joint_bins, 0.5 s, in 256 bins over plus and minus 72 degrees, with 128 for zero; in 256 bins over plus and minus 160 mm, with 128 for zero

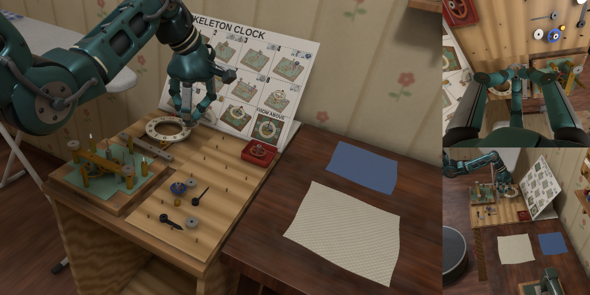R joints -23 24 88 -24 -79 -144, 543 146 897, 1 0 -100, -96 27 0, 8, tips 0 -13 152, 11 6 152, -10 6 152. Torso joints 726. Base. Camera 169 -356 1263, 56 59 -58, 76 -64 9

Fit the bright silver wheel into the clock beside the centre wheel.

107 108 158 118 110 140 0 128 129 127 127 126 128 129 127 128 128 128 128 128
